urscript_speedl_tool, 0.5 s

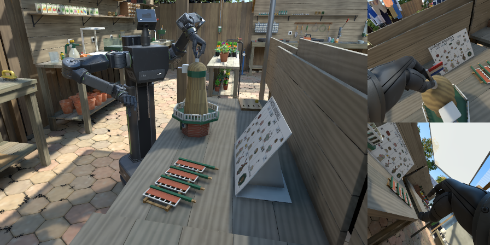R -255 411 1154, 21 66 -72, 57 -68 -46, 28, tips 12 11 104, 13 68 105, 5 36 62, -8 34 55, -18 33 50. L 71 159 1292, -13 92 -36, -96 -2 29, 0, tips 12 -33 104, 14 -45 105, 6 -37 56, -8 -34 50, -17 -33 45. Base. Camera 582, 0 38 93, 100 0 0

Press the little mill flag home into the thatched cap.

speedl(in_tool([0.000, 0.000, 0.000, 0.00, 0.00, 0.00]), a=5) # right
rq_move(166) # right
set_thumb([0.000, 0.000, 0.000]) # right
set_index([0.000, 0.000, 0.000]) # right
set_middle([0.000, 0.000, 0.000]) # right
set_ring([0.000, 0.000, 0.000]) # right
set_little([0.000, 0.000, 0.000]) # right
speedl(in_tool([-0.008, 0.001, 0.017, 0.00, 0.00, 0.00]), a=5) # left
rq_move(255) # left
set_thumb([0.000, 0.000, 0.000]) # left
set_index([0.000, 0.000, 0.000]) # left
set_middle([0.000, -0.002, -0.006]) # left
set_ring([0.000, -0.002, -0.006]) # left
set_little([-0.001, -0.002, -0.004]) # left
set_base([0.000, 0.000, 0.000])
